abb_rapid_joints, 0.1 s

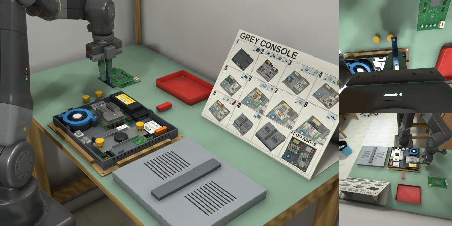R joints -26 29 80 0 72 -56, 526 158 92, 0 0 -100, 99 -13 0, 13. Torso joints 300. Base. Camera -286 -892 734, 63 58 -52, 68 -73 0
MoveAbsJ [-26.4,28.5,79.8,-0.1,72.0,-55.9], vmax, fine, tool0;
g_MoveTo 12.7;
Set_torso [299.9];
Set_base [0.0,0.0,0.0];

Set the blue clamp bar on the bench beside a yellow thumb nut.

MoveAbsJ [-28.5,33.2,72.8,0.0,74.0,-53.9], vmax, fine, tool0;
g_MoveTo 0.4;
Set_base [-0.1,-0.1,0.0];
